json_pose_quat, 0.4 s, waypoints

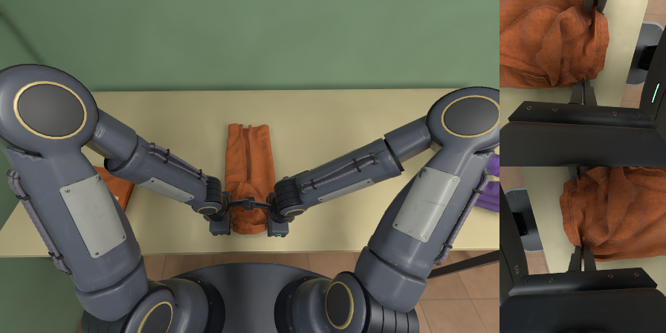R 298 -61 17, 9 14 -99, 100 0 9, 5. L 303 64 15, 9 -14 -99, -100 -1 -9, 3. Base. Head 0 54. Camera 45 0 680, 58 0 -81, 0 -100 0
{"right": {"position": [0.298, -0.061, 0.017], "rotation": [0.018, -0.702, -0.707, -0.083], "gripper": 0.005}, "left": {"position": [0.303, 0.064, 0.015], "rotation": [0.020, 0.705, -0.704, 0.081], "gripper": 0.003}, "base": [0.000, 0.000, 0.000], "head": [-0.002, 0.949]}

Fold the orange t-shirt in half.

{"right": {"position": [0.293, -0.061, 0.056], "rotation": [0.028, -0.704, -0.706, -0.073], "gripper": 0.000}, "left": {"position": [0.297, 0.064, 0.056], "rotation": [0.025, 0.706, -0.704, 0.070], "gripper": 0.006}, "head": [-0.002, 0.947]}
